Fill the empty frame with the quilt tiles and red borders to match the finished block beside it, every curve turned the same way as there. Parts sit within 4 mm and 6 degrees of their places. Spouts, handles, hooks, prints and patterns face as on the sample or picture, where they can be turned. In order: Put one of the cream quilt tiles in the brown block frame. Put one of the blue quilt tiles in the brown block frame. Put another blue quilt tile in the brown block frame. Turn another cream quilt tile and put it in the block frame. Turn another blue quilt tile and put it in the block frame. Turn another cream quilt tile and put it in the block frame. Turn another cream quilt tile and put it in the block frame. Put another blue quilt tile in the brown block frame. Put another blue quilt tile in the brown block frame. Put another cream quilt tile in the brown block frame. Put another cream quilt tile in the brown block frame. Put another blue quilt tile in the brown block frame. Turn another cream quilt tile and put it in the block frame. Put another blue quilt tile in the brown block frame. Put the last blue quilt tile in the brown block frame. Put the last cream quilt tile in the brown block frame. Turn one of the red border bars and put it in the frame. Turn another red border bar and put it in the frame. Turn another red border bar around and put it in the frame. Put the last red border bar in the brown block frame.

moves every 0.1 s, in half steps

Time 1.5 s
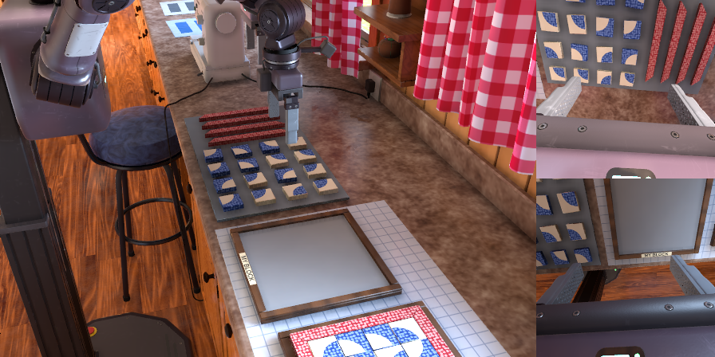C532 R504625496500600500527500404110e437543458 L489621589500600500473500596110e420544624

R496498502 L496498502
B500497495
B501489482
L497500497 B501479466
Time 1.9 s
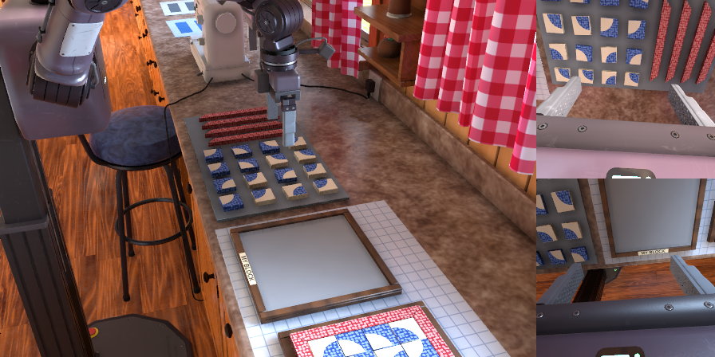C532 R502625490500600499523499403110e436543455 L491621584500600499477501597110e422544621

B501470451
R501504483 B501464441
B501460435
B501460435
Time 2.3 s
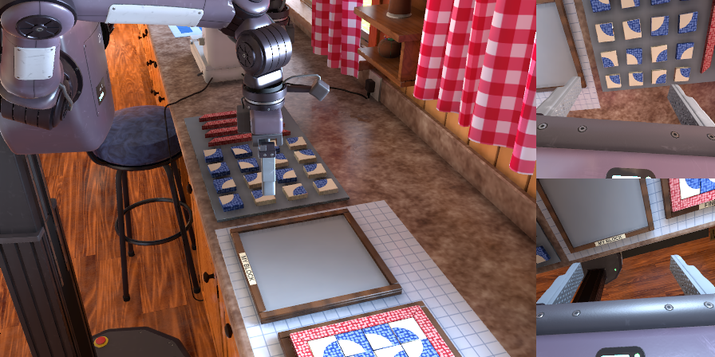C532 R495626448500600500505500400110e423543430 L500621542500600500495500600110e439544596

B501463440
B500470450
B500478463
B500488479
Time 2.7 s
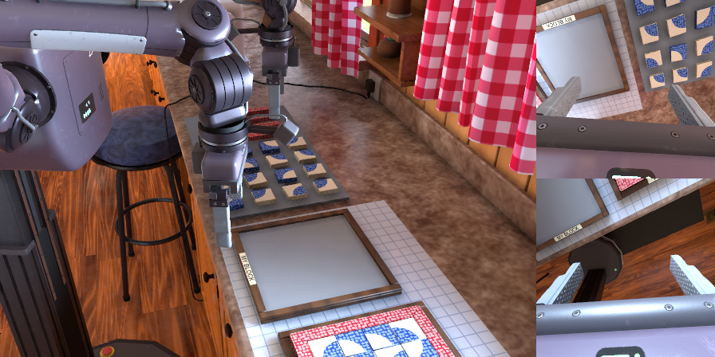C532 R482625419500600501491501400110e408543410 L501620512500600501509499600110e449544572

B501495490
B505493486
B511485470
B516476454
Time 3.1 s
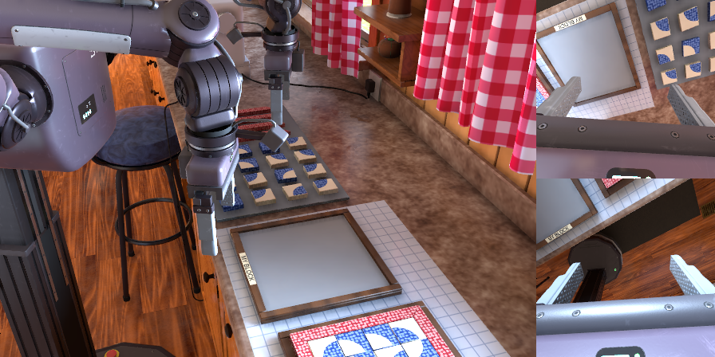C532 R478624411500600499484499401110e404543404 L504620503500600499516501599110e454544563

B519470442
B521465435
B521465434
B519468439
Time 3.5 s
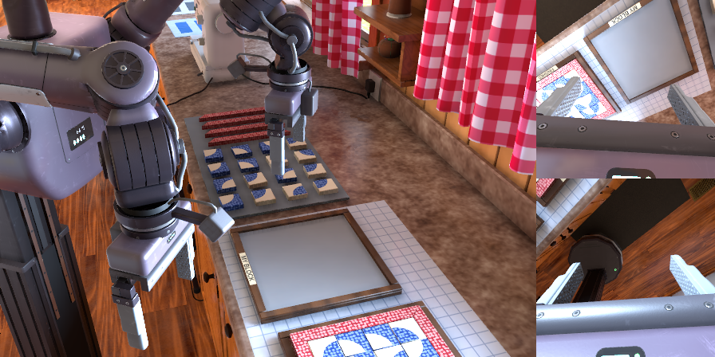C532 R463626372500600501465501406110e389543384 L506621456500600501535499594110e469544530

B516473448
B512480461
B506489478
hold
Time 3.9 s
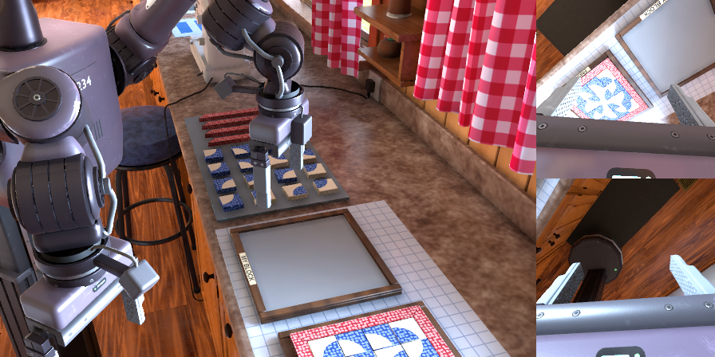C532 R451625357500600501456501410110e377543374 L502621436500600501544499590110e474544510

hold
hold
hold
hold
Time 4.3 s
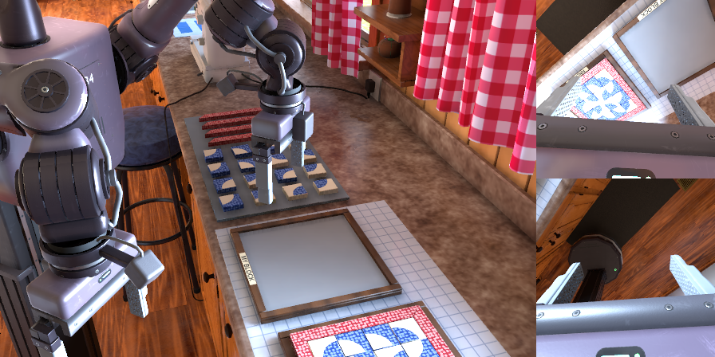C532 R452625359500600500456500410110e377543374 L503621439500600500544500590110e474544510

hold
hold
hold
hold
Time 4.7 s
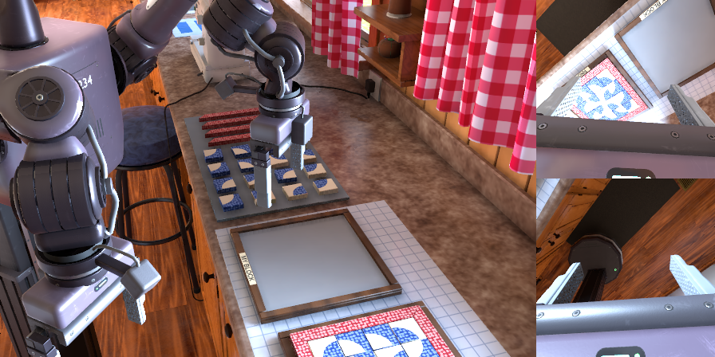C532 R452625357500600500456500410110e377543374 L502621437500600500544500590110e474544509

hold
hold
R497494500e508494499 L497502500e504500493
R497486500e508486499 L497502500e508496494
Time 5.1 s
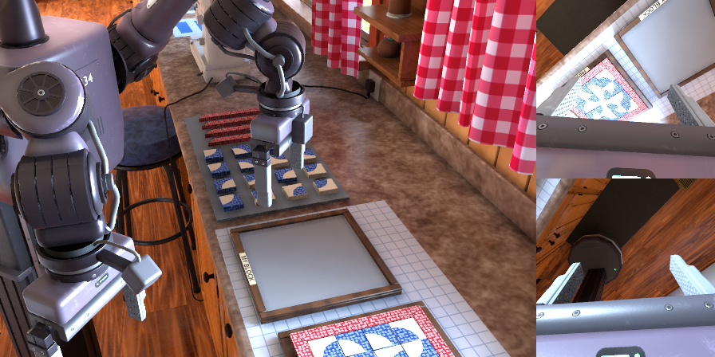C532 R452624358500600500456500410110e377543374 L502621438500600500544500590110e474544509

R499476502e508478499 Le511490496
R499470504e508472499 Le514486496
R499464507e508466499 Le515484497
R498462506e508464499 Le515482494
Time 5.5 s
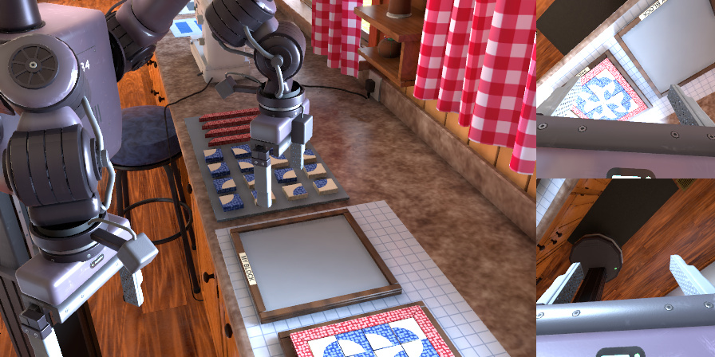C532 R452618358500600500456500410110e377536374 L502621438500600500544500590110e477540510

R497462503e508462499 Le515482494
R499462502e510464500 Le514482493
R499464502e510466500 Le514484493
R497470503e510470500 L499498504e511486493
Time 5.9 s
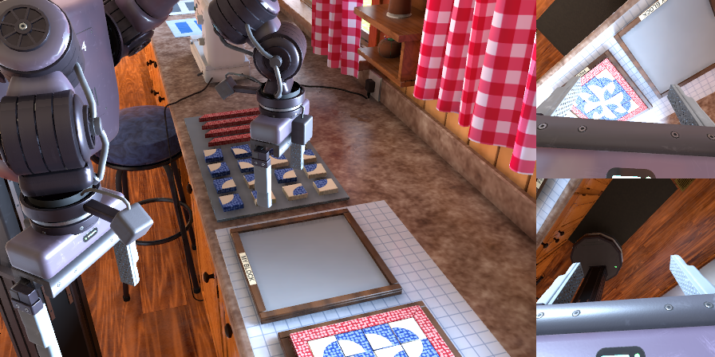C532 R452610358500600500456500410110e377528374 L502621438500600500544500590110e480536510

R499476504e508476499 Le508488494
R499482504e508484499 L499498504
hold
R497496503
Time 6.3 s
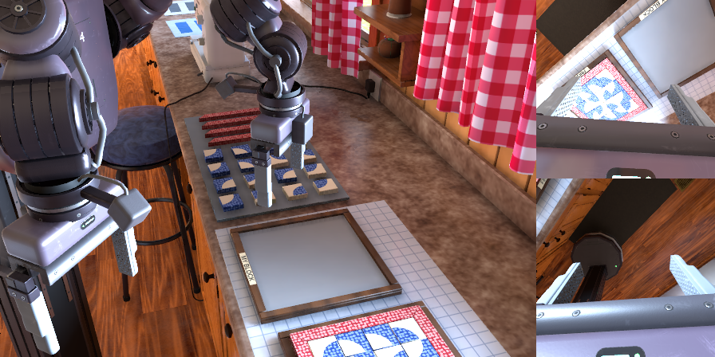C532 R452607358500600500456500410110e377525373 L502621438500600500544500590110e481533509

hold
hold
hold
L500504513500502500460
L504512527500506500460
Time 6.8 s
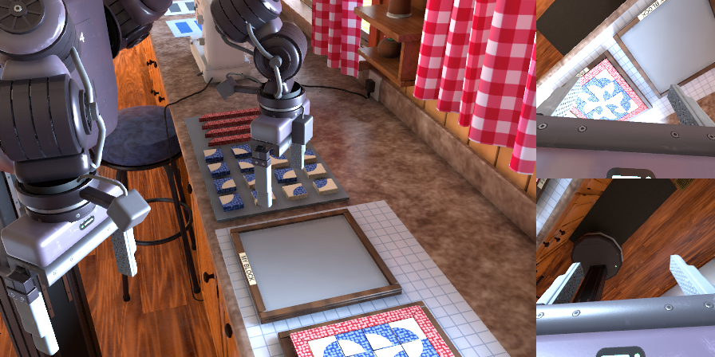C532 R452607357500600500456500410110e377525374 L503622439500600500545500589110e482534510

L510522545500510500460
L513534563500512500500
L519544578500516500460e528528560
L522548589500520500467
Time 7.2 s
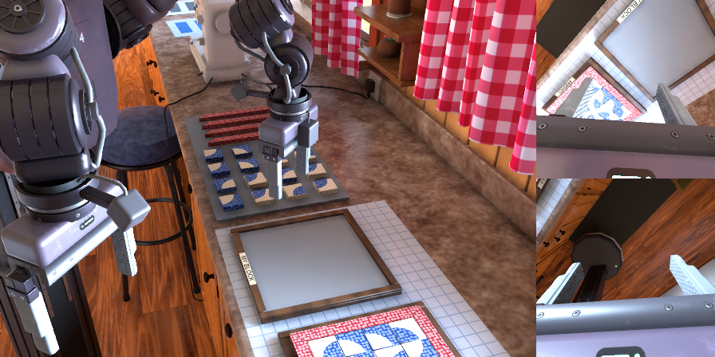C532 R452607358500600500456500410110e377525374 L507630453500600500555500584072e486537521

L521548590500520500500
L520550589500520500500e521538569
L521550588500520500500
L521550588500520500500
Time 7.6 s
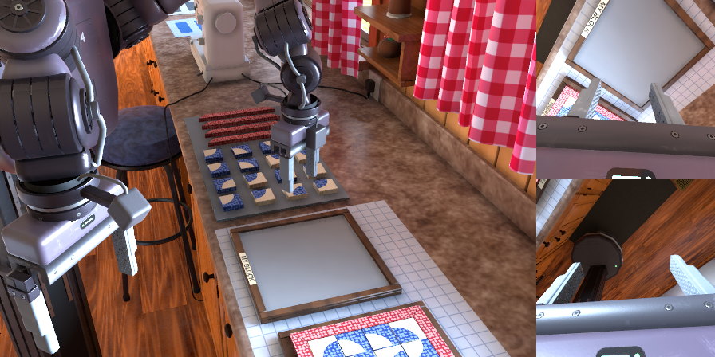C532 R452607358500600500456500410110e377525374 L512641472500600500567500574061e490544537

L521550588500520500500e506542568
L521550588500518500500e505550566
L522550589500518500500e499550564
L522550589501520498500e493546562
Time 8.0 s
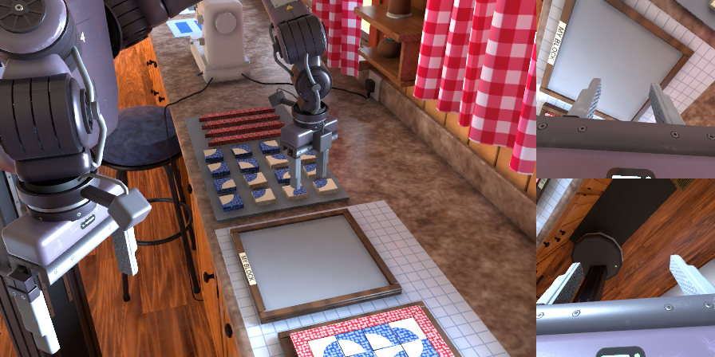C532 R452607358500600500456500410110e377525374 L517653491500600500577500564061e490554553

R497498503 L521550588501520498500e490548559
L521550588500520500500e487546554
L521550588500520500500e482546553
L521550588500520500500e479548550
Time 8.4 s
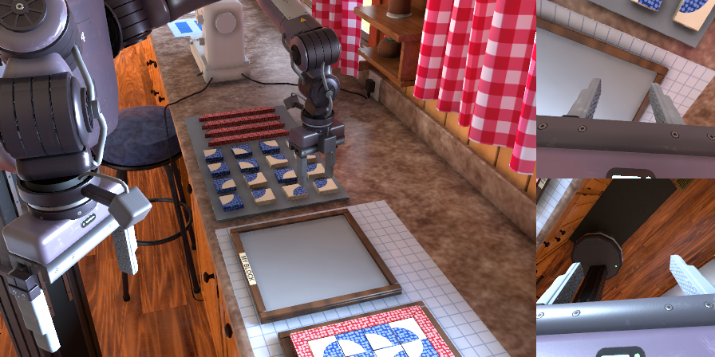C532 R452607358500600500456500410110e377525374 L522665510499600500586501551061e486564567

L521550588501520498500e477544546
L521550585501520498500e478538539
L521550585500520500500e480532530
L521548585500520500500e482528524
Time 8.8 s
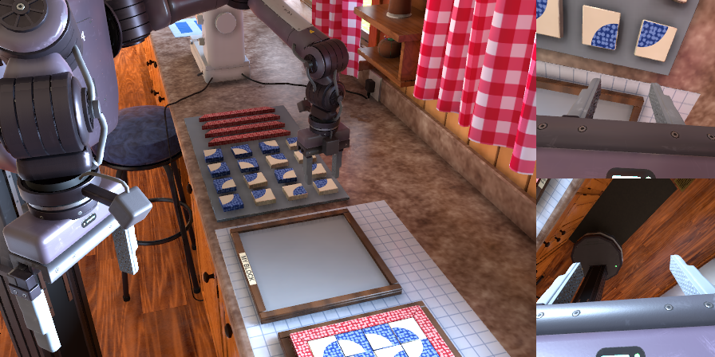C532 R452607358500600500456500410110e377525373 L527676530499600500593501537061e481573576

L519542578501518498500e485524521
L516536565500516497500
L510526545500512500500
L505514525500506500500
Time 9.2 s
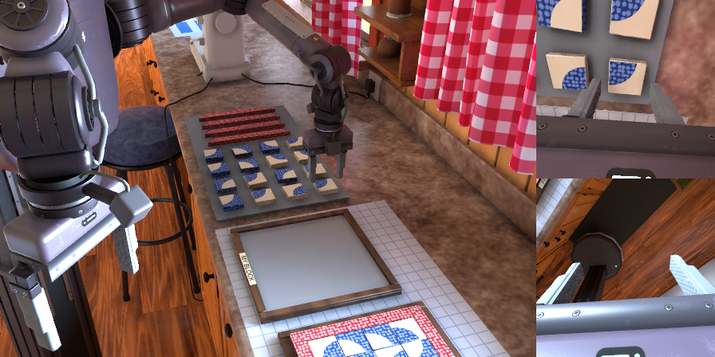C532 R452607358500600500456500410110e377525374 L531684542499600500596501527061e478577580

L501506511
L497500503
hold
hold
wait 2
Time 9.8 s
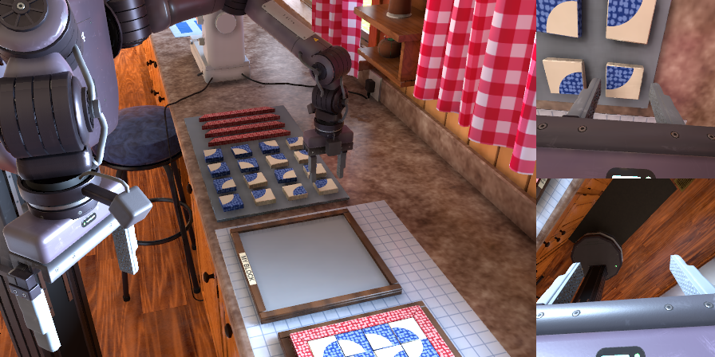C532 R452607358500600500456500410110e377525374 L531684543500600500596500527061e478577580

L496498499
L494496498
hold
hold
hold
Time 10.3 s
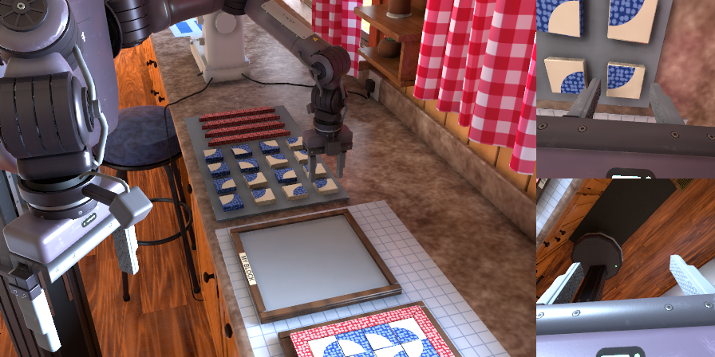C532 R452607358500600500456500410110e377525374 L531684543500600500596500527061e477577580

L497514497500502500500
L498528496
L497528497
L498520499
